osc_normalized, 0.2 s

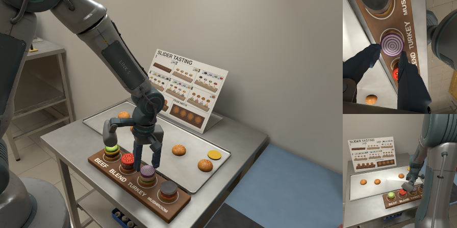R 265 -313 75, -5 10 -99, -41 91 11, 45. Base. Camera -321 -434 648, 85 4 -52, 8 -99 6

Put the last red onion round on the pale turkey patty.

[-0.004, 0.006, -0.017, 0.003, 0.003, 0.000, -0.30, 0.000, 0.000, 0.000]
